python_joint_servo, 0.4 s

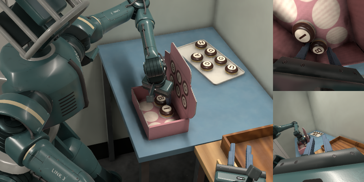R joints 76 26 -45 36 140 -90 101, 623 -150 1125, -2 100 0, 100 2 1, 28. L joints 90 65 -111 132 65 -89 -38, 339 306 845, 8 31 -95, -95 31 2, 60. Torso joints 359. Base. Camera 541 -848 1877, -19 74 -65, 97 24 -1
right.servo_j([1.329, 0.449, -0.780, 0.636, 2.450, -1.565, 1.755])
right.gripper.move(0.028)
left.servo_j([1.570, 1.138, -1.937, 2.296, 1.128, -1.561, -0.669])
left.gripper.move(0.060)
torso.move(0.359)
base.move(0.000, 0.000, 0.000)

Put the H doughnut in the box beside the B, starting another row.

right.servo_j([1.325, 0.449, -0.782, 0.637, 2.452, -1.564, 1.751])
left.servo_j([1.704, 1.157, -1.857, 2.374, 1.321, -1.665, -0.664])
torso.move(0.361)
